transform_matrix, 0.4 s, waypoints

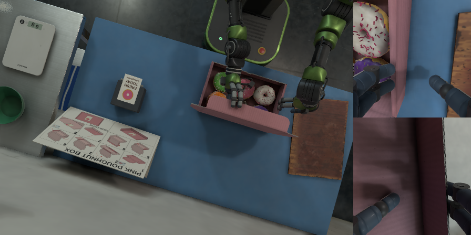R 641 -60 246, 88 19 43, -44 1 90, 47, tips 0 -25 144, 12 41 147, -12 38 147. L 554 187 73, 20 -23 -95, 1 97 -23, 44, tips 0 31 146, 12 -30 146, -12 -30 147. Base. Camera 768 -239 1377, -3 -1 -100, -29 96 0
right matrix: -0.172 -0.438 0.882 0.641 0.981 0.007 0.194 -0.060 -0.092 0.899 0.428 0.246; gripper: 0.047; thumb: 0.000 -0.025 0.144; index: 0.012 0.041 0.147; middle: -0.012 0.038 0.147
left matrix: -0.979 0.012 0.203 0.554 -0.035 0.973 -0.227 0.187 -0.200 -0.230 -0.952 0.073; gripper: 0.044; thumb: 0.000 0.031 0.146; index: 0.012 -0.030 0.146; middle: -0.012 -0.030 0.147
base: 0.000 0.000 0.000

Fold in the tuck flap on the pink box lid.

right matrix: -0.172 -0.454 0.875 0.642 0.980 0.010 0.198 -0.061 -0.098 0.891 0.443 0.250; gripper: 0.044; thumb: 0.000 -0.033 0.145; index: 0.012 0.031 0.146; middle: -0.012 0.031 0.146
left matrix: -0.979 0.010 0.202 0.554 -0.032 0.978 -0.206 0.187 -0.200 -0.208 -0.957 0.064; gripper: 0.040; index: 0.012 -0.023 0.147
